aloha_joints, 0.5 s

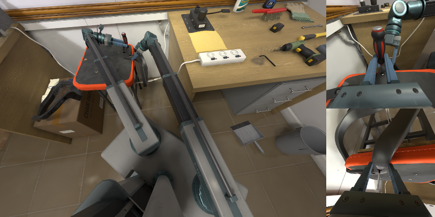R joints -55 233 238 36 -66 -65, 507 692 592, -21 64 -74, -94 -35 -4, 47. L joints 68 189 189 69 -114 81, 490 730 690, 65 -69 -33, -73 -68 0, 20. Torso joints 280. Camera 12 40 1211, 36 27 -89, 59 -81 0
[1.194, 0.189, 0.189, 1.202, -1.985, 1.410, 0.25, -0.951, 0.233, 0.238, 0.628, -1.159, -1.126, 0.59, 0.280]

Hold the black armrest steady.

[1.209, 0.103, 0.103, 1.236, -1.275, 1.671, 0.00, -0.951, 0.232, 0.237, 0.623, -1.149, -1.109, 0.47, 0.280]
